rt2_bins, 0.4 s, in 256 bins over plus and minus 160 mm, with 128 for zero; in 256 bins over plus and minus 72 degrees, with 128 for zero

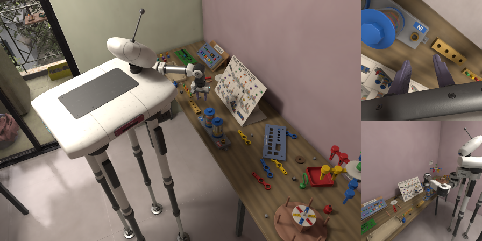R 600 66 183, 8 4 -100, -50 87 0, 39. Base. Camera -294 -949 1334, 41 58 -70, 76 -64 -10

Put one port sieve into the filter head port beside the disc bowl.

0 147 203 111 129 125 198 165 128 128 128
